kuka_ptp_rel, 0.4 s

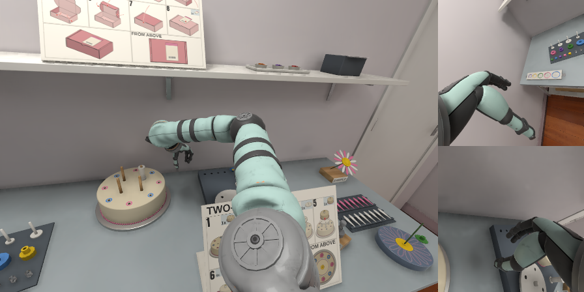R joints 71 90 -81 82 99 -104 147, 443 -615 174, 0 -2 -100, -20 -98 2, 44, tips 13 11 105, 20 68 106, 6 67 105. L joints 15 131 17 98 147 -85 47, 408 364 507, 0 0 -100, -100 0 0, 81, tips 13 10 103, 18 -89 104, 3 -90 105. Torso joints 281. Base. Head -66 27. Camera 77 -84 616, 32 -81 -48, -91 -41 8

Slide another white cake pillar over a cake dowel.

R: PTP_REL {A1 -6.25, A2 11.87, A3 -1.36, A4 7.89, A5 0.47, A6 6.11, A7 1.99}
R: GRIP(43.4)
L: PTP_REL {A1 -0.17, A2 0.04, A3 0.05, A4 -0.08, A5 0.00, A6 0.09, A7 -0.10}
